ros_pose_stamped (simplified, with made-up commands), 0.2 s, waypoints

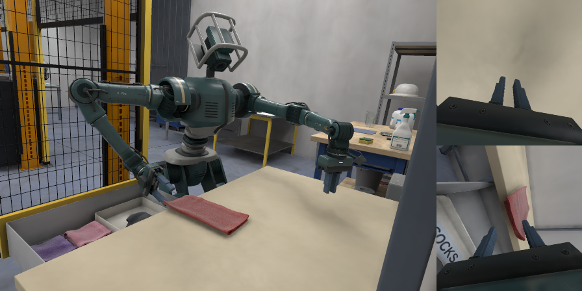R 270 -348 165, 92 19 -33, 33 7 94, 55. L 623 89 224, -1 0 -100, -35 -94 0, 18. Base. Camera 1024 -820 568, -72 65 -24, 66 75 8
right_pose: {position: {x: 0.2698, y: -0.3479, z: 0.1647}, orientation: {x: 0.515, y: 0.634, z: 0.448, w: 0.365}}
right_gripper: {position: 0.0546}
left_pose: {position: {x: 0.6229, y: 0.0891, z: 0.2237}, orientation: {x: -0.984, y: 0.179, z: 0.004, w: 0.001}}
left_gripper: {position: 0.0180}
base: {forward: 0.0000, left: 0.0000, turn_left: 0.000}

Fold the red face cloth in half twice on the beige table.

right_pose: {position: {x: 0.2796, y: -0.3459, z: 0.1607}, orientation: {x: 0.514, y: 0.634, z: 0.448, w: 0.365}}
left_pose: {position: {x: 0.6227, y: 0.0883, z: 0.2238}, orientation: {x: -0.984, y: 0.179, z: 0.004, w: 0.001}}
base: {forward: 0.0002, left: -0.0001, turn_left: 0.000}
